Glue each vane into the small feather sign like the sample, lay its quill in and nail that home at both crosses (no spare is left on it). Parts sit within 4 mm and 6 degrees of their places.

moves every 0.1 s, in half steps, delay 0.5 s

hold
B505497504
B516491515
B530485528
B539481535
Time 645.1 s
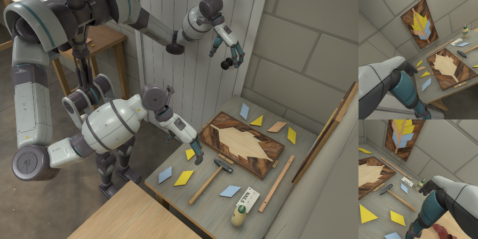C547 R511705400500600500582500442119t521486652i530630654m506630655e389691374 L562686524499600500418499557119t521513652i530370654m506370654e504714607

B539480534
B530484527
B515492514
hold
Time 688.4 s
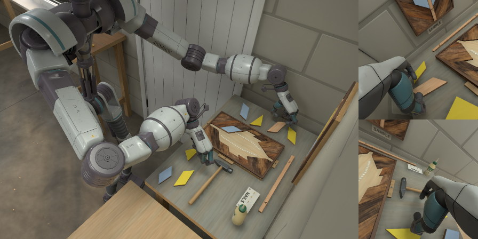C547 R530750421502600497547497412028t524525634i525591635m509554593e440675358 L643753484500600500433500574028t524475633i525408635m508445593e528706556

R421504473501492502500
R444502481501494502500
R472502492
hold
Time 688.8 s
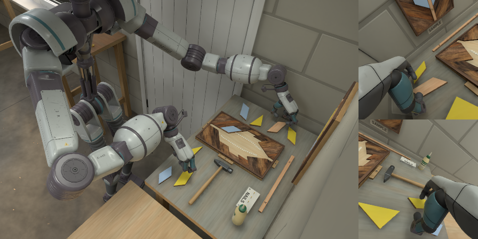C547 R508751412501600498556497417028t524525634i525591635m509554593e418672347 L643754484500600500433500574028t524475633i525408635m508445593e528706556

hold
R500500500500500500500
hold
hold
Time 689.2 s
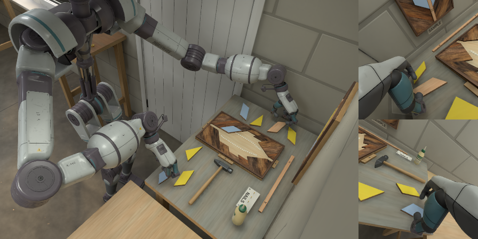C547 R493752406501600499561499421028t524525634i525591635m509554593e404670343 L642753484500600500433500574028t524475633i525408635m508445593e528706556

L500500500
hold
L502502499
L502502499
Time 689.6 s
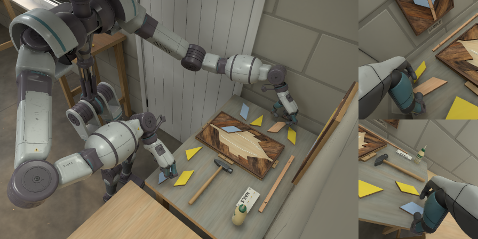C547 R493752406500600499561499421028t524525634i525591635m509554593e404670342 L643754484500600500433500574028t524475633i525408635m508445593e528706556

hold
hold
hold
L500520500
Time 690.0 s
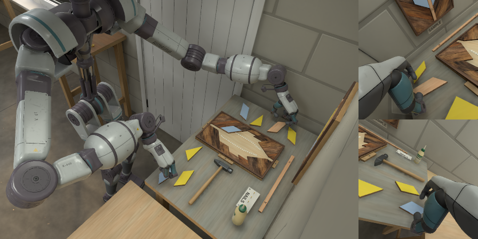C547 R493752406501600499561499421028t524525634i525591635m509554593e404670342 L643754484500600500433500574028t524475633i525408635m508445593e528706555

L500538500
L498542499
L499530498
L500526500
R500500500 L498524501
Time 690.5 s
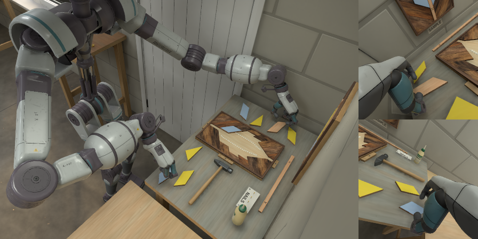C547 R493752406501600499561499421028t524525634i525591635m509554593e404670343 L643754484500600500433500574028t524475633i525408635m508445593e528706555

L498516501
hold
hold
hold
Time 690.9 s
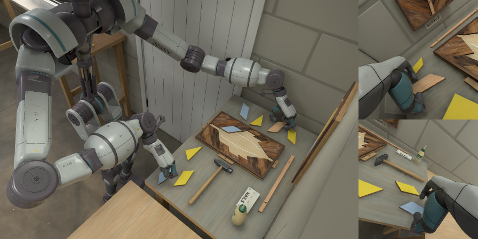C547 R493752406501600499561499421028t524525634i525591635m509554593e404670343 L643762484500600500433500574028t524475633i525408635m508445593e527707554

hold
L500500500
L500492500t500498500i500501501
L501490498t500495500i500505501
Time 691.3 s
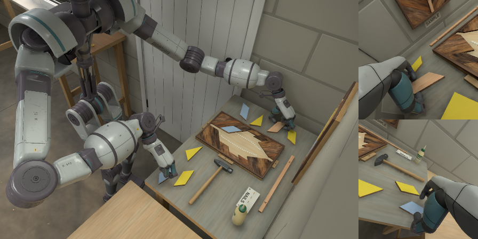C547 R493752406501600499561499421028t524525634i525591635m509554593e404670343 L643763484501600499433501574028t524475633i525408635m508445593e526708554

Lt500495500i501508500
Lt500496500i501505500
Li501505500
Lt500498500i500504500
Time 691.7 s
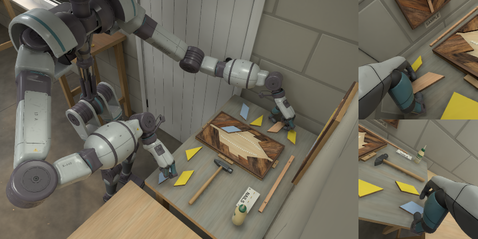C547 R493752406500600499561499421028t524525634i525591635m509554593e404670343 L642763484500600499433501574028t524475633i525408635m508445593e526708554

Lt500501499i500502499m500500499
Lt501497498i501505498m500500497
Lt501492497i501508496m500501496
Lt501491497i501509496m500500496
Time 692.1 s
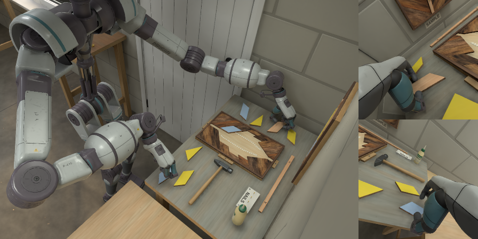C547 R493752406501600499561499421028t524525634i525591635m509554593e404670342 L643762484500600500433500574019t524470634i526415635m508445593e527707554

Lt501489496i502512496m500500496
Lm500500496
Lm500500496
Lm500500496
hold
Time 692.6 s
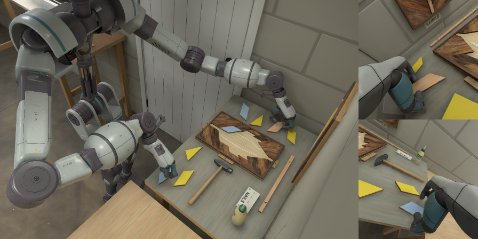C547 R493752406501600499561499421028t524525634i525591635m509554593e404670343 L643762484500600500433500574019t524470634i525416635m508446590e527707554

L498498501m500500496
L493478498
L481458493498504499500
L451458481495516497500m500499498
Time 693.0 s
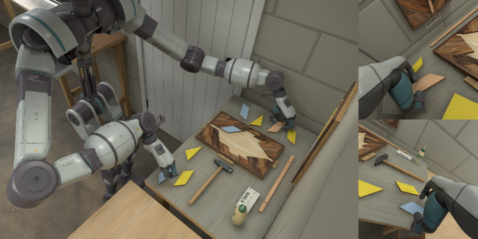C547 R493752406501600499561499421028t524525634i525591635m509554593e404670343 L643762484500600500433500574018t524470634i526416636m508445585e527707554

L417474473495526497500
L400486467495530497500
L400488465493528498500
L402494465494530500500
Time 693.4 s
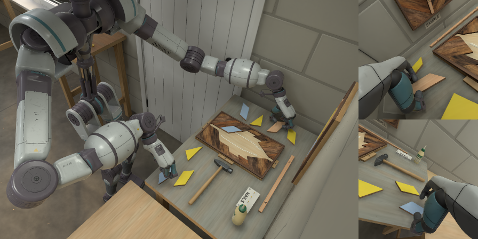C547 R493752406500600499561499421028t524525634i525591635m509554593e404670342 L642759484500600500433500575018t525470634i526416636m508445580e526708556

L404500464494532500500
L404502466494532500500
L405504468492532500500
L421504473492528500500
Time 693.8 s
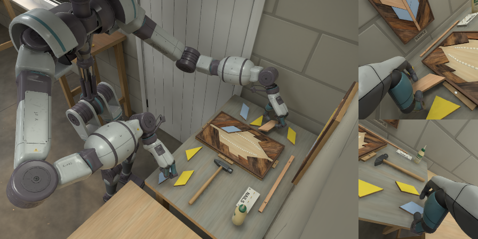C547 R493752406501600499561499421028t524525634i525591635m509554593e404670342 L625753477503600496448505585019t525470634i526416636m508444579e518716564

L444504479494520502500
L469502488498512501500
L490502495
hold
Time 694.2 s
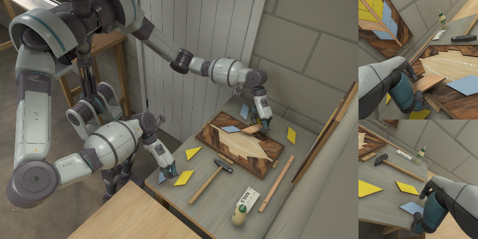C547 R493752406501600499561499421028t524525634i525591635m509554593e404670342 L604752470504600491468510594019t525470634i526416636m508444579e510722569

L502500499499500502500
L500500500
hold
hold
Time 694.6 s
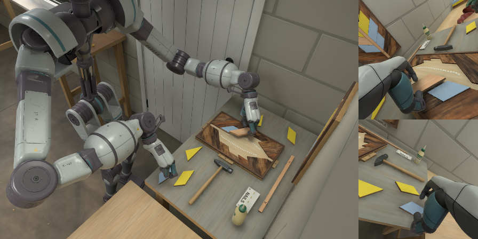C547 R493752406501600499561499421028t524525634i525591635m509554593e404670343 L594753466503599488481513597019t525470634i526416636m508444579e508723570

hold
L500510500500498500500
L499518498
L499520498
